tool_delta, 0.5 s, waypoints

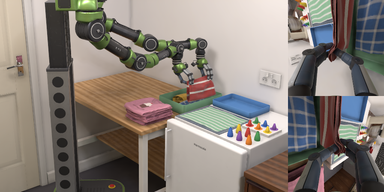R 281 770 2447, 53 72 -45, 55 -69 -46, 0, tips 0 0 143, 12 14 147, -12 14 146. L 417 769 2554, 32 72 -62, -33 69 64, 0, tips 0 0 143, 12 -14 146, -12 -14 147. Base. Camera 956, 0 33 94, 100 0 0

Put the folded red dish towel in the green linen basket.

R500465536500500500500t500526481i500472486m500473487 L500534535500500500500t500474481i500527487m500527486 B500500500
